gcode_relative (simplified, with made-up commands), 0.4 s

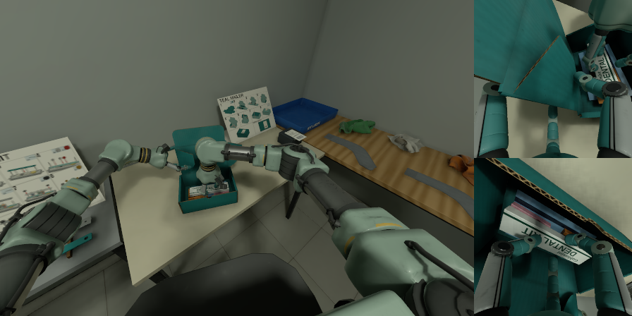R 579 -17 861, 18 8 -98, -1 100 8, 43, tips 0 -29 147, 26 15 147, -26 15 147. L 686 67 940, 20 -82 -53, -97 -24 0, 72, tips 0 45 147, 38 -22 147, -37 -22 146. Base. Camera 109 -22 1414, 74 -19 -65, -25 -97 0

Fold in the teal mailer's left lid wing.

T1 G91 G1 X-0.2 Y0.6 Z0.1 A0.0 B0.0 C0.0 S46.3
T1 M100 (thumb) 0.0 -1.3 -1.4
T2 G91 G1 X-35.8 Y53.0 Z3.2 A0.1 B-0.1 C2.2 S70.7
T2 M100 (thumb) 0.0 -2.5 0.2
